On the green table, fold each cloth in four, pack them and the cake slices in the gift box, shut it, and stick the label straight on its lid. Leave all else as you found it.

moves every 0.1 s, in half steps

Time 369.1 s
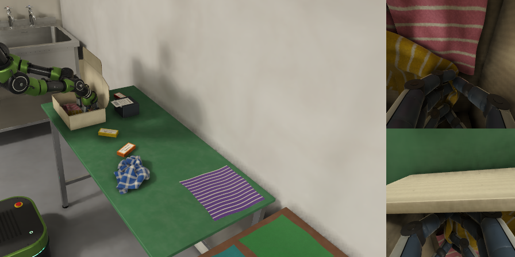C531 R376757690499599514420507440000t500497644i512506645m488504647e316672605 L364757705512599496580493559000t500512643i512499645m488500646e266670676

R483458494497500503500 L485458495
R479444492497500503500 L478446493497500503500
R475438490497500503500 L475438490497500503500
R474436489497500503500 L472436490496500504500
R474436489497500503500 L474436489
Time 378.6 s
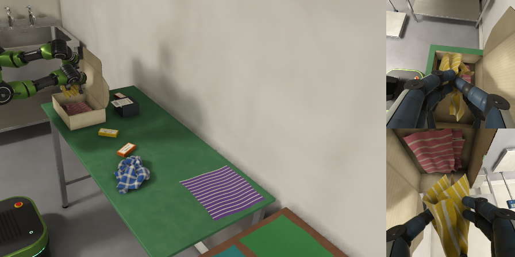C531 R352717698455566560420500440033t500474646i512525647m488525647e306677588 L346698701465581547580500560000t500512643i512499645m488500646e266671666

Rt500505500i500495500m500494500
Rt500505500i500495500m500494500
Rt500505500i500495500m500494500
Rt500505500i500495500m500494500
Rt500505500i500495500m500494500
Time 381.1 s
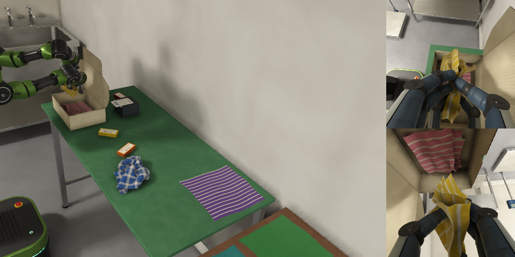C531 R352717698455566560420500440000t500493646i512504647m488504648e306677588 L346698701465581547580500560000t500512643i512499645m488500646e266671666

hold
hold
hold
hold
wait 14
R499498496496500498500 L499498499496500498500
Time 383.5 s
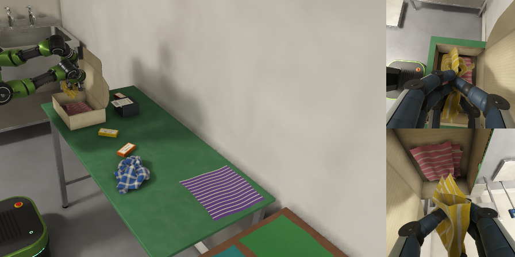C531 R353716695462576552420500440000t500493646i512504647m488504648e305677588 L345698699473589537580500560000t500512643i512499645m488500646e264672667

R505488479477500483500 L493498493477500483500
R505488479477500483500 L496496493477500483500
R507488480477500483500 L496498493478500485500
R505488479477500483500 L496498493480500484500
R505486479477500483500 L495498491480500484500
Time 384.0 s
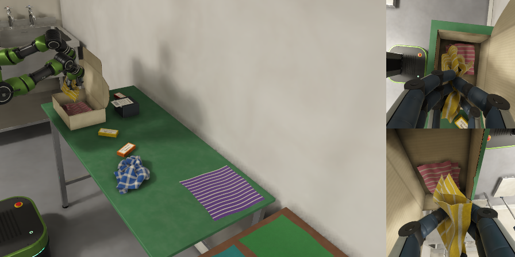C531 R355714690472588538420500440000t500493646i512504647m488504648e305677589 L345698697484596522580500560000t500512643i512499645m488500646e259673669

R505486479478500485500 L495496491478500482500
R505484479478500485500 L495496491477500483500
R505484479478500485500 L496496490477500483500
R505484479477500483500 L496498490478500485500
R507484480478500482500 L496500490478500485500
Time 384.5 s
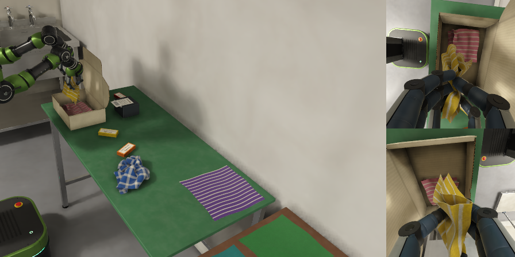C531 R356711685482596523420500441000t500493646i512504647m488504648e306676591 L345698695496600506580500560000t500512643i512499645m488500646e254675670

R504484480478500482500 L496498490478500482500
R504484480478500485500 L496498490478500482500
R502484482479500486500 L496498490481500485500
R502488487485500489500 L498498491485500489500
R500492492490500492500
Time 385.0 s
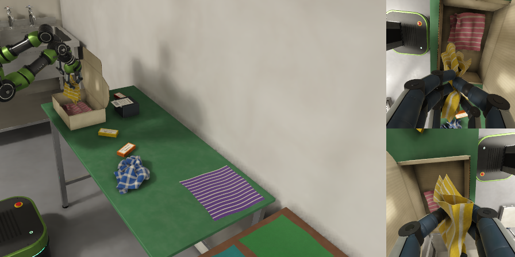C531 R358708682492599510420500441000t500493646i512504647m488504648e306676593 L345698693506599492580500560000t500512643i512499645m488500646e250676670

hold
hold
hold
hold
hold
R493500493 L490498492
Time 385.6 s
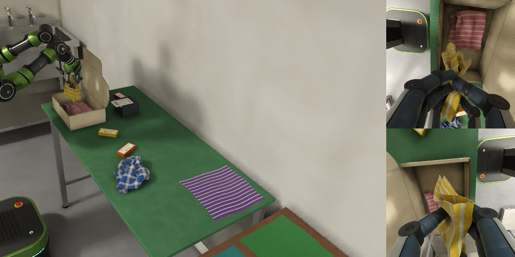C531 R358708681493599509420500441000t500493646i512504647m488504648e306676593 L345698693507599491580500560000t500512643i512499645m488500646e249676671

R485500487499500501500 L484498488499500501500
R473500476 L473500479
R465498470497500503500 L465500470497500503500
R459500464498500504500 L460498466498500504500
R459498464498500504500 L458498466498500504500
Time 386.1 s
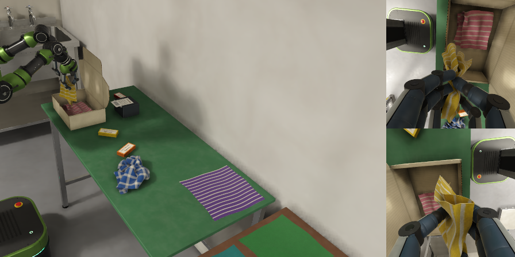C531 R353708677492599508420498441000t500493646i512504647m488504648e303677589 L340698689505599490580502560000t500512643i512499645m488500646e245677669

R456502464497498506500 L459500464497500506500
R458500466496498504500 L458502466
R458502466496500504500 L459500464496500504500
R459502464496500504500 L456502464496500504500
R456502464497500506500 L458500466497500506500
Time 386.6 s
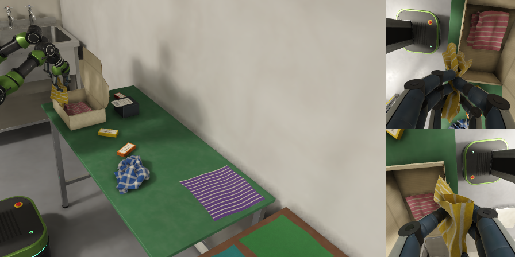C531 R344709669489599505420494440000t500493646i512504647m488504648e299677582 L331698681503599487580505560000t500512643i512499645m488500646e238677668

R456502464495500507500 L458502466495500507500
R458504466495500507500 L458504466495500507500
R459508467495500507500 L459510467495500507500
R462518470495500507500 L462518470495500507500
R464526473495500507500 L464526473495500507500
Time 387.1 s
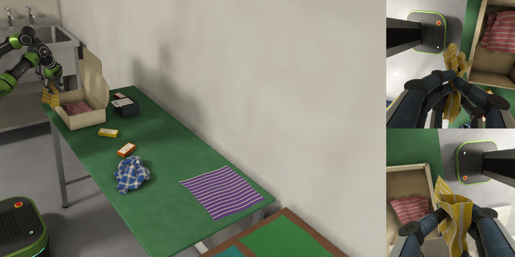C531 R335710662484599503420489440000t500493646i512504647m488504648e296677575 L323700674498599485580511560000t500512643i512499645m488500646e231677667

R468534477495500507500 L468534477495500507500
R473542479495500507500 L471540480494500505500
R478546485495500507500 L478546485494500505500
R485550489494500505500 L485548489494500505500
R493550495496500504500 L494550497497500506500
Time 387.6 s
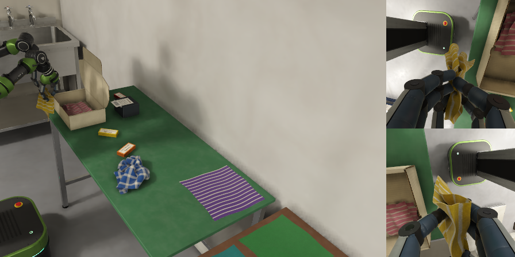C531 R330718659480598500421484441000t500493646i512504647m488504648e294677570 L318708670494598481579516559000t500512643i512499645m488500646e225677666

R501550501496500504500 L503550503497500506500
R508548506498500504500 L511548509
R515546511497500506500 L519544515497500503500
R522540515497500506500 L526538520497500503500
R527534518497500506500 L532532523497500503500
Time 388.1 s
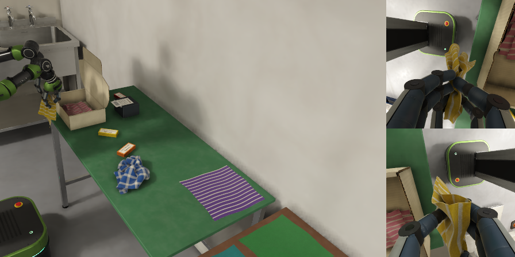C531 R332729660476597496422478441000t500493646i512504647m488504648e295677574 L320719672490597478578521559000t500512643i512499645m488500646e228677666

R530526521496500504500 L536524527497500503500
R533520524496500504500 L537518529
R533516524 L538514530500500503500
R533514524498500504500 L540514529
R533514524498500504500 L541514530499500501500
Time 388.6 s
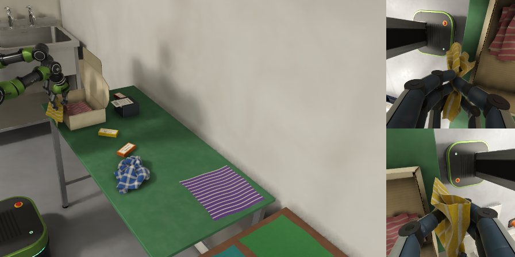C531 R339734665473596494423474442000t500493646i512504647m488504648e300677582 L329723678488597477578524558000t500512643i512499645m488500646e237677668

R533512524496500504500 L541514530
R530510524496500504500 L540512532
R529508523496500504500 L540510532
R527506521497500506500 L540510532
R527506521497500506500 L538510530
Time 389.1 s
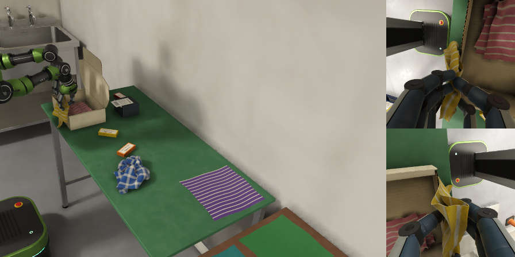C531 R346737670469595491424469443000t500493646i512504647m488504648e305676591 L338726685488596476578525558000t500512643i512499645m488500646e247676670

R529506520497500506500 L540512529
R527508518496500504500 L540514529
R525508518497500503500 L537518529503500497500
R523512517 L536522527504500496500
R519514515 L534526526506500495500
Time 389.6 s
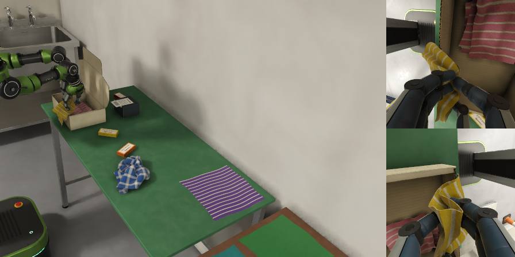C531 R351739675466593489425466444000t500493646i512504647m488504648e310675598 L346730692488597477578523558000t500512643i512499645m488500646e255674673

R519516515 L532530523505500493500
R518518514 L530532524506500492500
R521520514 L529534523506500492500
R522524515 L527536524509500489500
R523526517501500499500 L527536521509498486500
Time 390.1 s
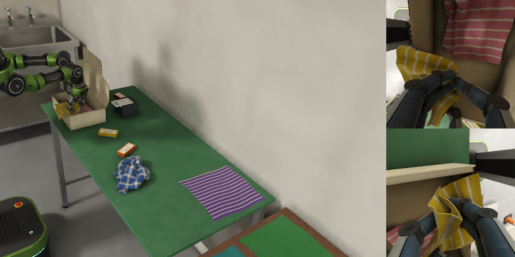C531 R355742678466593488425466444000t500493646i512504647m488504648e314673603 L352737696492598480579518559000t500512643i512499645m488500646e260673674

R523528517503500497500 L525538521511498485500
R523530517503500494500 L523540519512500484500
R523532517 L523540519514500482500
R526534517503500494500 L522540518514500482500
R527534518503500494500 L523540519515500481500
